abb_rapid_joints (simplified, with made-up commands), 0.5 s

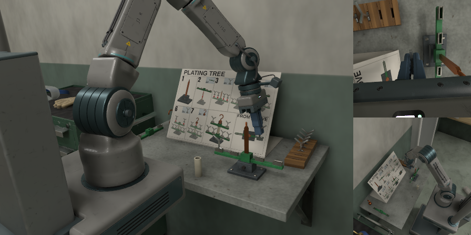R joints -10 33 -34 116 12 32 59, 488 -186 118, 0 -21 -98, -100 -2 0, 4. Torso joints 586. Base. Camera -352 -545 477, 73 60 -32, 61 -79 -8
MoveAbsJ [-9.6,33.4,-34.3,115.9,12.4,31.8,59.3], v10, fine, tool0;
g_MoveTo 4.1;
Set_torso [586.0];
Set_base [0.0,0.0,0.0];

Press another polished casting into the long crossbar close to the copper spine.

MoveAbsJ [-22.1,24.8,-40.3,129.9,8.1,28.2,67.4], v200, fine, tool0;
g_MoveTo 0.0;
Set_base [-0.1,0.0,0.0];
